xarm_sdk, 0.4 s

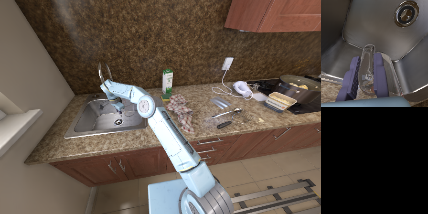R 631 392 971, 1 0 -100, 75 66 1, 22. Base. Head -9 41. Camera 23 172 1505, 74 -11 -66, -15 -99 0
arm.set_servo_cartesian([631.0, 391.7, 970.7, 179.7, 0.3, 131.6])
arm.set_gripper_position(255)
base.move(0.0, 0.0, 0.0)
head.move(-8.6, 41.3)

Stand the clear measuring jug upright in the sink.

arm.set_servo_cartesian([631.5, 391.4, 886.7, 179.7, 0.3, 132.1])
arm.set_gripper_position(1)
base.move(0.0, -0.3, 0.0)
head.move(-8.7, 41.3)
